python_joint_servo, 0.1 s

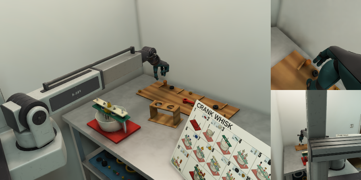R joints -17 88 267 2 -50 0, 867 276 968, 1 3 -100, 96 29 2, 47, tips 15 15 122, 23 78 123, 6 77 123, -8 32 78, -18 32 70. Torso joints 696. Base. Camera -6 -991 1701, 42 78 -47, 84 -52 -11
arm.servo_j([-0.300, 1.531, 0.267, 0.028, -0.866, 0.005])
arm.gripper.move(0.047)
arm.move_thumb(0.015, 0.015, 0.122)
arm.move_index(0.023, 0.078, 0.123)
arm.move_middle(0.006, 0.077, 0.123)
arm.move_ring(-0.008, 0.032, 0.078)
arm.move_little(-0.018, 0.032, 0.070)
torso.move(0.696)
base.move(0.000, 0.000, 0.000)

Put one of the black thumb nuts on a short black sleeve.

arm.servo_j([-0.270, 1.501, 0.297, 0.050, -0.846, -0.058])
arm.gripper.move(0.042)
arm.move_thumb(0.015, 0.017, 0.122)
arm.move_index(0.023, 0.077, 0.123)
arm.move_middle(0.006, 0.076, 0.123)
arm.move_ring(-0.008, 0.031, 0.078)
arm.move_little(-0.018, 0.033, 0.071)
